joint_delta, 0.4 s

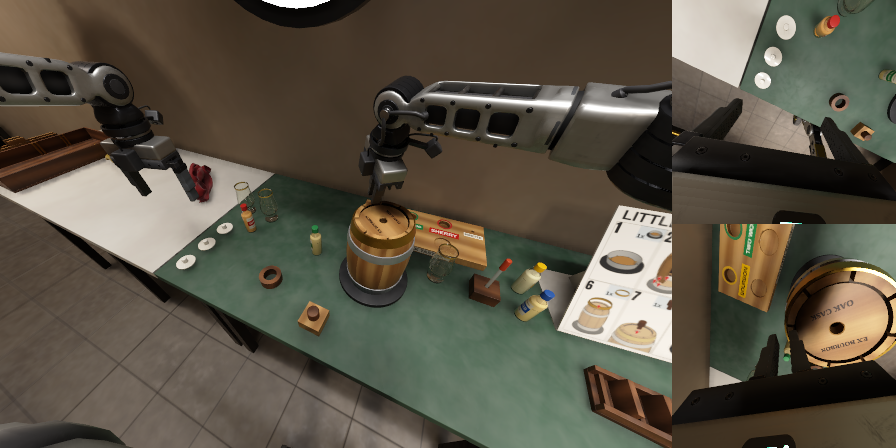R joints 99 11 -100 71 -87 75 130, 551 -7 241, 21 7 -98, -91 -35 -22, 16. L joints -48 123 31 78 117 -75 7, 470 451 253, 0 0 -100, 0 -100 0, 110. Torso joints 470. Base. Camera 122 13 547, 72 12 -69, 16 -99 0

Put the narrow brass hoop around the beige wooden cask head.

R509529509546523528456574 B500500500
